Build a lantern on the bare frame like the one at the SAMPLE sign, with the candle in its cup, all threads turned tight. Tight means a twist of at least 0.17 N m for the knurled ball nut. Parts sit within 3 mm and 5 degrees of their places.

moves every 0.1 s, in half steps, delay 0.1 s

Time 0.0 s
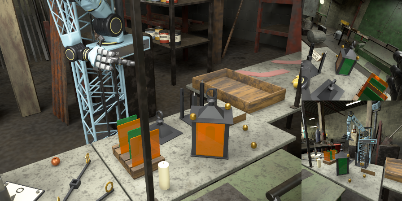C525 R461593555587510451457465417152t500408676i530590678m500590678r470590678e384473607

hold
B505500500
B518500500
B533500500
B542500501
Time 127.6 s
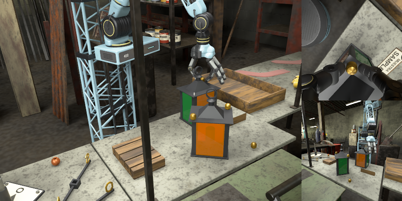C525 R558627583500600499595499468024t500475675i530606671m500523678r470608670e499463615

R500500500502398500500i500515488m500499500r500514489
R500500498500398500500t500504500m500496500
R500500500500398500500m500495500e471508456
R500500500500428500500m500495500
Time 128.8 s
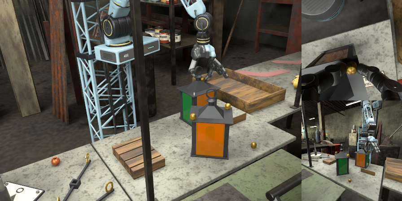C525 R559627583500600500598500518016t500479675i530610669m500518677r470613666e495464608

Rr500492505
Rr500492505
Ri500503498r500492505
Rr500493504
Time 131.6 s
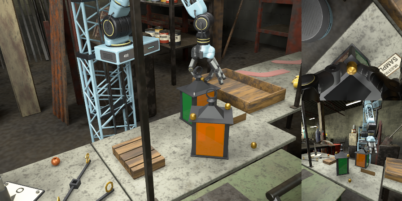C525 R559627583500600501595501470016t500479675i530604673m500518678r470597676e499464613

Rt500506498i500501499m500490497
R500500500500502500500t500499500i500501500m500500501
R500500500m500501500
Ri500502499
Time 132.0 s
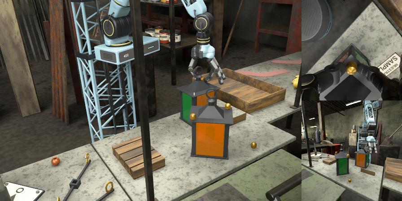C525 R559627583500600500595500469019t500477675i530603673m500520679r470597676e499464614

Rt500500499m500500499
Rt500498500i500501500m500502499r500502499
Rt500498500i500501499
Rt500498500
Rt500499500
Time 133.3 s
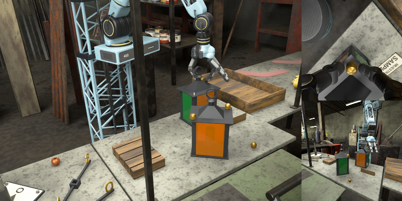C525 R559627583500600500595500468027t500474676i530615665m500523678r470624658e499464614

R502464498t500498500i500505496
R516448491497498495500i500505496
R534444478494496491500i500505495
R560468462490494488500i500505495
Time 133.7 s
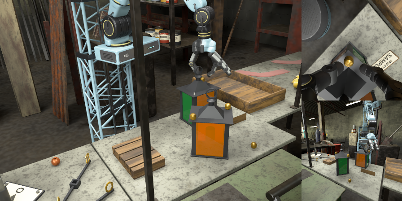C525 R561619581502600498595498469031t500472676i530620661m500526678r470625657e495461616

R580498451487492483500
R591516447483492481500
R589516447482490478500
R587514447484490479500
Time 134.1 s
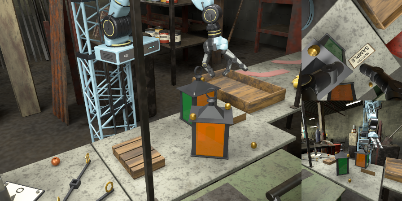C525 R579618571514598489596483476031t500471676i530620661m500526678r470625657e499463615

R586514442484490479500
R584514438483490481500
R581512435483490483500
R578510429485492483500
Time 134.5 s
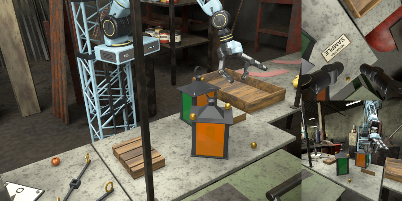C525 R598621558529593480594468486031t500471676i530620661m500526678r470625657e507470610

R573510424486492485500
R564508416488490490500
R555506410489490496500
R542510404490492500500
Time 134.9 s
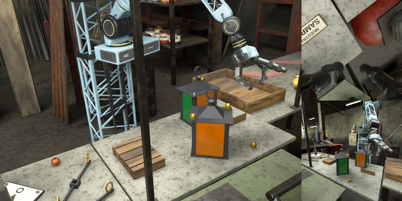C525 R613622541538589474592460496031t500471676i530620661m500526678r470625657e514479603

R528518401495492505500
R508532400502490513500
R487546404507490518500
R470558417513490521500
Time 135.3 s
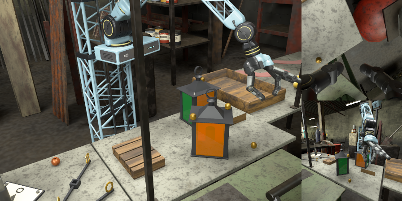C525 R618628520532591475594467503031t500471676i530620661m500526678r470625657e517492588

R460564430516490523500
R451568434518490526500
R450570440519490528500
R451568444517492528500
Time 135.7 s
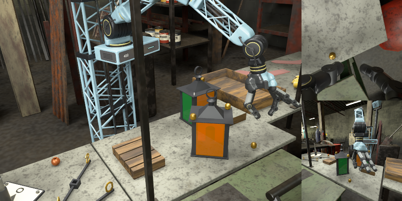C525 R608642504516598489599485507031t500471676i530620661m500526678r470625657e516511571

R454566451516494523500
R469556468511496516500
R486542485505498507500
R498522498
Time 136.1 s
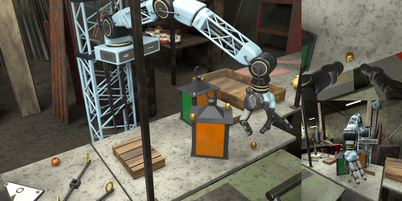C525 R600656496501600500599499511031t500471676i530620661m500526678r470625657e519533562

hold
hold
hold
R498512500500498502500
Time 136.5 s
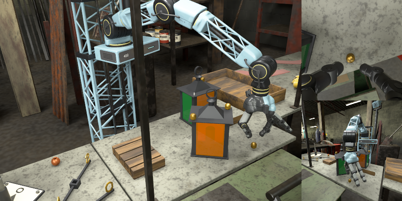C525 R600657496501600500599499511031t500471676i530620661m500526678r470625657e519535561

R496526497
R498538498
R498542500500498500500
R498540502
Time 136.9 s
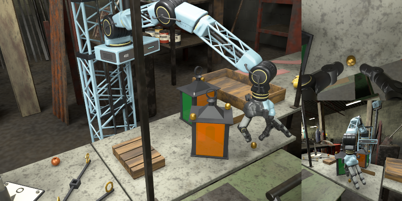C525 R599663495500600500599500512031t500471676i530620661m500526678r470625657e520539561

R500532500t500502500m500499501
R500520500t500505500m500496501
R498510500t500505500
Rt500505500m500494500
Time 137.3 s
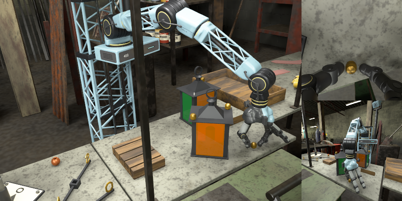C525 R599670495500600500599500513027t500474676i530620661m500524679r470625657e521544560

Rt500505500m500494500
Rt500505500m500494500
Rt500503499i500504496m500495498r500499501
Rt500506497i500502498m500490495r500494505
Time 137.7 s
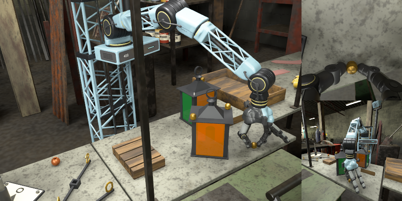C525 R599670495500600500599500513020t500477677i530620661m500521679r470625657e521544560

Rt500509496i500497502m500485493r500493506
Ri500495504m500485494r500492506
Rt500510497i500495504r500492506
R500496500i500497502r500492506
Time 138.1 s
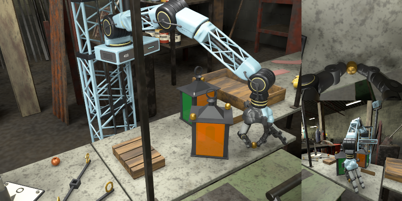C525 R599670495500600500599500513018t500478676i530612667m500519678r470617664e521544560

R500480500i500497502r500492505
R502462502500502500500r500492505
R506440513500512500500i500497502r500492505
R512430524500524500500r500492505
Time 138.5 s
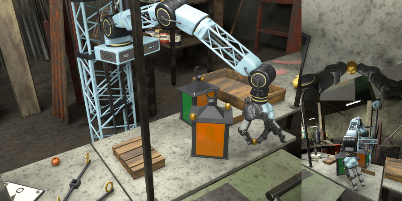C525 R599664496500600500599500511018t500478676i530609670m500519678r470607670e521541561

R518432534500532500500r500492504
R519442540500536500500
R519448542500536500500t500510496i500499501r500496502
R519446540500536502500r500496502
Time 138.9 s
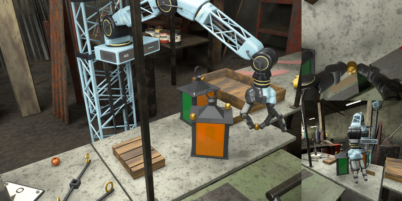C525 R603650503500600499599500486018t500478676i530607671m500519678r470598675e522528566

R519446540502538500500i500500499r500497501
R519448540502538500500e505460527
R517448542500536500500
R515448541500536500500
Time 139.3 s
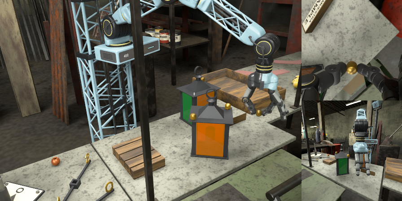C525 R607639512500600500591500459018t500478676i530602674m500519678r470594676e524518573

R511452541502538500500
R507456540502538500500
R501460541500536500500
R498462542500536502500
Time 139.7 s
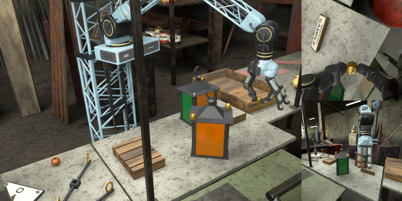C525 R609629521500600500576500434018t500478676i530601674m500519678r470594676e525508581

R492466543502536502500
R484474542502536500500
R474480544500538500500
R466484545500538500500
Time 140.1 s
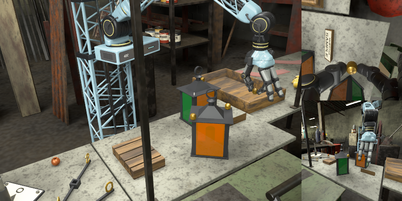C525 R606622530500600500554500416018t500478676i530601674m500519678r470594676e524498589

R458492543500536500500
R447496537500536500500
R443496532502536500500
R440494526502536500500
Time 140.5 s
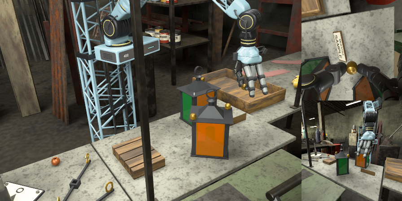C525 R596621539501600499528499404018t500478676i530601674m500519678r470594676e520487597

R440494520502538502500
R436492517500538502500
R436492515500536500500
R435490511502536500500
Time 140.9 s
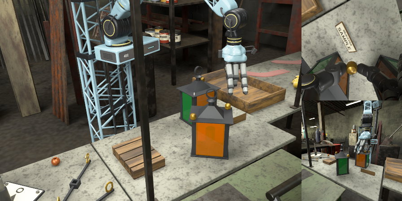C525 R583619543500600499500499400018t500478676i530601674m500519678r470594676e515479603

R434490506502538500500
R434490506500536502500
R432490504500536502500
R433490502502538500500
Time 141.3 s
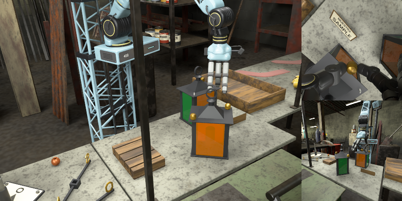C525 R568617545500600500472500404018t500478676i530601674m500519678r470594676e509472608

R431490500502538500500
R431488500500536502500
R435488502500536502500
R435492502500534500500
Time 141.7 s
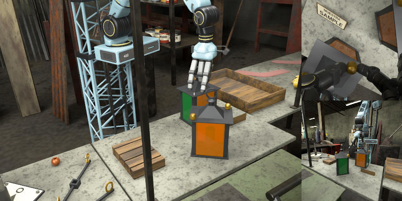C525 R553615545501600500446500416018t500478676i530601674m500519678r470594676e503467612

R443504500500530500500
R460518499500522500500
R480530500502512502500
R492534501
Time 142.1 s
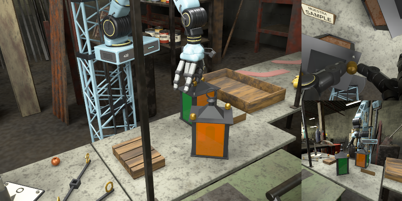C525 R542617545501600500430501429018t500478676i530601674m500519678r470594676e499464613

R498520500
hold
hold
R500500500
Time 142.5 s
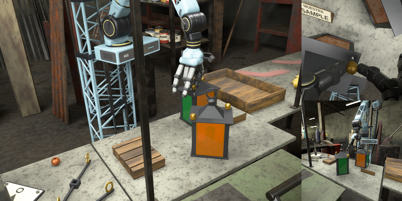C525 R542621545500600500429500429018t500478676i530601674m500519678r470594676e501466611

hold
hold
R500500500
hold
hold
R500500500
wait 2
R500502500
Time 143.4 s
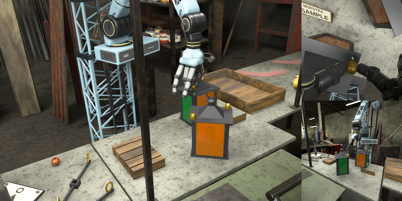C525 R542621545500600500429500429018t500478676i530601674m500519678r470594676e501466611

R502504498
R503508496498500500500
R503508494
R501508496
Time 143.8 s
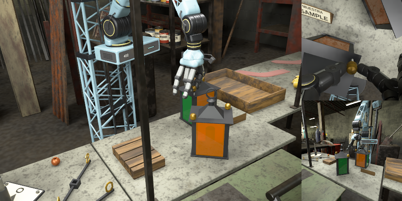C525 R542623544500600500430500429018t500478676i530601674m500519678r470594676e502467611

R500510498
R500512500
R500510502
R500510502
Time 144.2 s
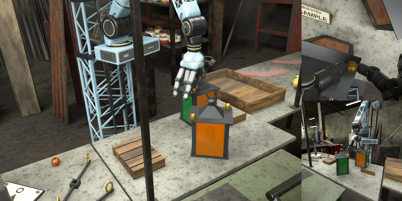C525 R543625544500600499430500429018t500478676i530601674m500519678r470594676e503468609

R498510500
R498508500
R500498502
hold
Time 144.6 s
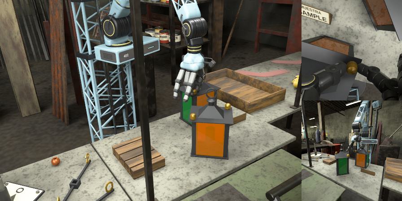C525 R543626544500600499430500429018t500479675i530601674m500520678r470594676e503468609

hold
R498498502
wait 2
R498498502500524500500
R498500502500552500500m500486496
R498500502500578500500
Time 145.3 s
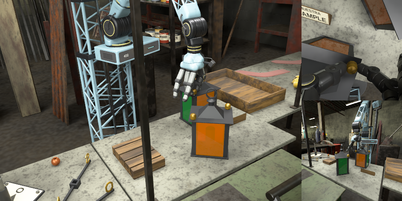C525 R543626544500600499425500434018t500478675i530601674m500520678r470594676e504468609

R498498502500594500500
R498500502500600500500t500509497m500488496
R500500502502602502500t500508497m500489496
R500500502502602502500t500507498m500491497
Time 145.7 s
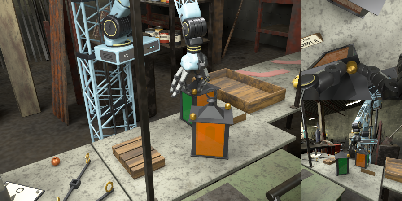C525 R543626544501600499400500493018t500478675i530601674m500519678r470594676e511470615

R498500502500600500500
R498500502500596500500
R500500502500594502500m500492497
R500500502500572502500t500507498m500493498
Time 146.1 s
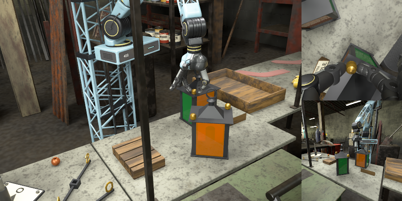C525 R543626544500600500423500564018t500477676i530601674m500519678r470594676e519473621

R500500502500534500500i500507496r500501500
Rt500506498i500508495m500494498r500502499
Rr500503499
Ri500505496r500503499
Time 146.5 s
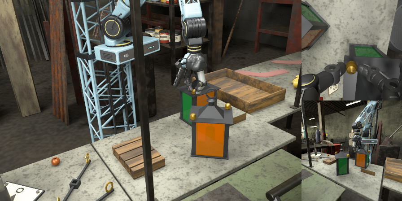C525 R543626544500600500448500585019t500477676i530605672m500519678r470596676e523475625

R500502502500490500500t500503499i500502499m500497499r500501500
R500504502500476500500t500501500i500499501m500499500r500498501
R500504502500452500500t500499500m500501500
R500502500500422500500
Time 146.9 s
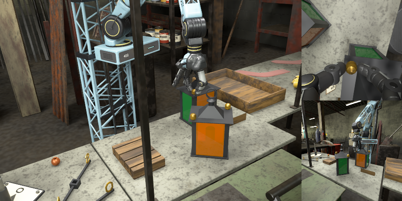C525 R543626544500600500441500581019t500477676i530606671m500520678r470597675e523475624

R500500500500404500500t500499500m500502500
R500498500500400500500i500502499m500502500r500501499e455482466
R500498500500400500500t500497500m500504500
R500500500500402498500m500503500
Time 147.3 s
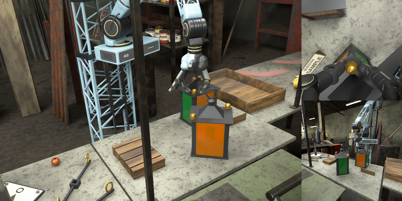C525 R543626544499600499404500528023t500475676i530604673m500522679r470596676e515472618

R500500500500402498500t500503499i500518487m500497499r500528482
R500498498500402500500t500503499i500519485m500496499
R500498500500404500500t500501500m500499500
Rt500503500m500499500
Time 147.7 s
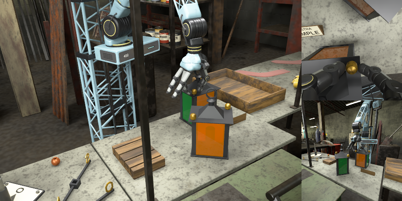C525 R543626544500600499411499454023t500475676i530618663m500522678r470619662e507469611

R500500500500512498500t500503499m500495498
R500500500500564500500t500508497i500501499m500487495r500497502
R500500500502590500500t500511496i500496503m500481493r500493506
R500500500500600500500t500511496i500493505r500493506
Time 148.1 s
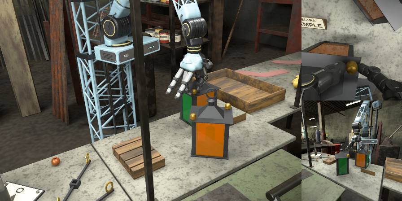C525 R543626544500600499412500452019t500477675i530620661m500520677r470623658e507469611

R500500500500600500500i500493505m500482493r500492506
R500498500500600502500t500511496i500496503r500492506
R500500500500598502500r500492506
R500500500500598500500t500507497i500501499m500489496r500496502
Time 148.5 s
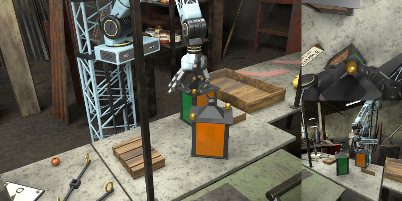C525 R543626544500600500404500526018t500478675i530607671m500519677r470613666e515472618

R500500500500594500500t500502499m500497499r500502498
R500500500500576502500t500499500m500501500r500505496
R500500500500526502500r500503498
R498500500500474500500t500499500r500503498e484492489
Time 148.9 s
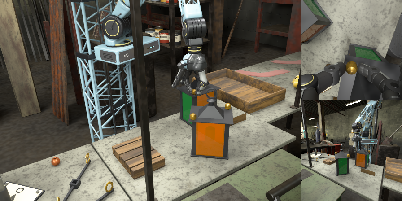C525 R543626544500600500442500581020t500477675i530604673m500520678r470608670e523475624

R498500500500432500500t500499500m500501500r500504497
R498498500500408500500t500499500r500505496
R502498502500402500500t500499500r500505496
R500498500500402498500r500503497
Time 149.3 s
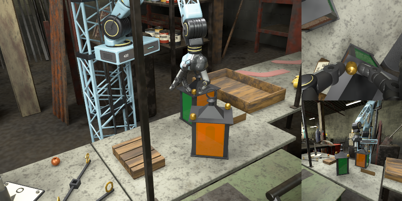C525 R543626544499600499414500550023t500475675i530603673m500522678r470609669e518473620

R498500500500400498500r500503498
R500500500500400500500i500508495r500509493
R500498500500402500500t500503500i500521484m500497500r500517487
R500498500500402500500t500504500
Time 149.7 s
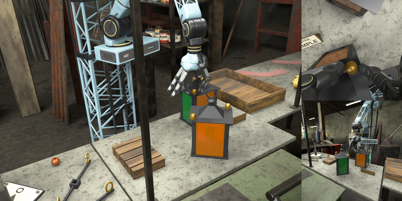C525 R543626544500600499403500477024t500475675i530605672m500522678r470610669e510470614

R500500500500432498500m500501500
R500500500502494498500t500501500m500496499
R500500500502548500500t500505498i500501499m500489496r500500499
R500500500500584500500t500510496i500496503m500482493r500495504
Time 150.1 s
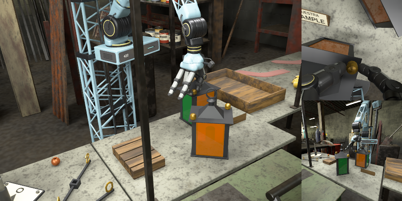C525 R543626544500600500422500438021t500477676i530621660m500522678r470622659e505469610

R500500502500598500500i500493506m500483493r500492506e532506526
R500500502500600502500t500511496i500493505m500482493r500494505
R500500500500600502500i500495504r500496503
R500500500500600500500i500495503m500483494r500498501
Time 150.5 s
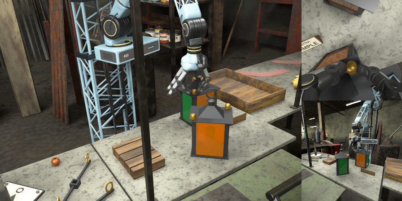C525 R543626544500600500400500501018t500478675i530613667m500519677r470611668e512471615

R500500500500598500500t500509497i500496503m500486495
R500500500500594502500t500504499i500499500m500495498r500501500
R500500500500586502500t500499500i500503498m500501500
R500500500500542500500r500501499
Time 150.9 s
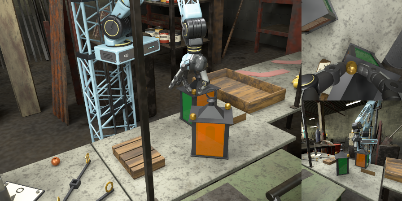C525 R543626544500600500428500569018t500477675i530609669m500519677r470609669e521474622

R498500500500490500500t500499500i500505496
R498500500500444500500t500499500m500500499
R500500500500414500500i500505497m500501500
R500500500500402500500m500501500
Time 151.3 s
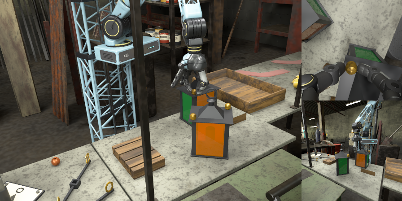C525 R543626544500600500428500570022t500475676i530608670m500521677r470606672e521474622

R500498500500400500500i500504497e455482468
R500498500500400500500
R498498500500400498500
R500498500500402498500t500502500i500513490m500499500r500520485
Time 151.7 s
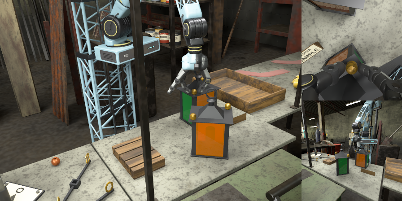C525 R543626544499600499400499501023t500475676i530612667m500522677r470605672e512471616

R500500500500402500500t500501500m500500501
R500500500500416500500t500504499i500507494m500494498r500514489
R500500500500474498500t500509497i500498501m500486495r500502498
R500500500500536498500t500512496i500493505m500482493r500495504
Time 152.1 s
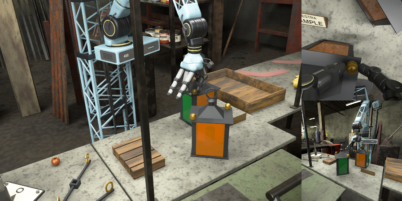C525 R543626544500600499424499435021t500476675i530622660m500521678r470621661e505469610

R500498502500576500500i500493505r500492506
R502498502500596500500t500512496i500495503r500494505
R500498500500600500500t500511496i500499501r500496503
R500498500502600502500i500501499
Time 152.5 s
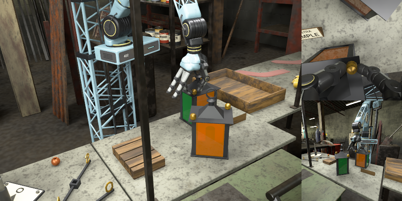C525 R543626544500600499403500477018t500478675i530608671m500519677r470610669e510470614

R500500500502600502500r500498501
R500500502500598500500
R500498502498596500500i500496502
R500500502500592502500i500494503r500497502
